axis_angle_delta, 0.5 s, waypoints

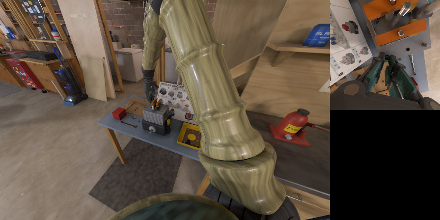R 800 -338 219, 1 1 -100, 0 100 1, 12. Base. Head -32 38. Camera 124 -47 683, 67 -42 -62, -53 -85 0

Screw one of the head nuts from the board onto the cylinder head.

position: -0.1 0.3 0.0; rotation: -0.06 0.00 1.00 13.4; gripper: 2.2
base: 0.0 0.0 0.0
head: 0.1 -0.1
